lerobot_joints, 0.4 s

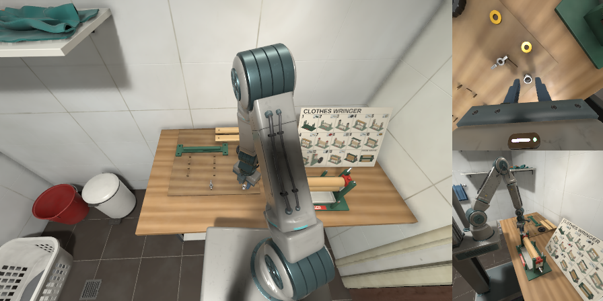R joints -23 37 -11 136 44 10 9, 391 77 830, 0 0 -100, -63 -77 0, 32. Torso joints 562. Base. Camera -1 152 1567, 62 1 -78, 2 -100 0
{"j1.pos": -23.1, "j2.pos": 37.0, "j3.pos": -11.1, "j4.pos": 136.2, "j5.pos": 44.4, "j6.pos": 9.8, "j7.pos": 9.4, "grip.pos": 29, "t1.pos": 561.8, "forward.pos": 0.0, "left.pos": 0.0, "turn_left.pos": 0.0}

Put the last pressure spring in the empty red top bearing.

{"j1.pos": -16.9, "j2.pos": 40.9, "j3.pos": -4.2, "j4.pos": 135.7, "j5.pos": 46.3, "j6.pos": 3.8, "j7.pos": 7.1, "grip.pos": 29, "t1.pos": 561.9, "forward.pos": 0.0, "left.pos": 0.0, "turn_left.pos": 0.0}
